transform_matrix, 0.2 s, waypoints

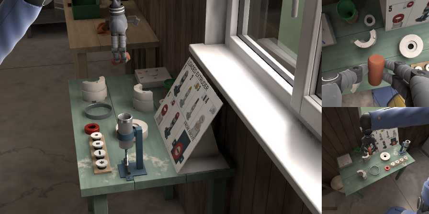R 638 -517 263, 5 -4 -100, -84 -55 -2, 29, tips 0 -26 176, 15 26 178, -15 26 178. Base. Camera -726 -1751 990, 70 53 -47, 60 -80 0
matrix: 0.547 -0.836 0.047 0.638 -0.835 -0.548 -0.043 -0.517 0.062 -0.016 -0.998 0.263; gripper: 0.029; thumb: 0.000 -0.026 0.176; index: 0.015 0.026 0.178; middle: -0.015 0.026 0.178
base: 0.000 0.000 0.000

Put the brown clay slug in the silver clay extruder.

matrix: 0.591 -0.800 0.103 0.604 -0.791 -0.599 -0.126 -0.547 0.162 -0.008 -0.987 0.285; gripper: 0.016; thumb: 0.000 -0.015 0.173; index: 0.015 0.017 0.176; middle: -0.015 0.018 0.176
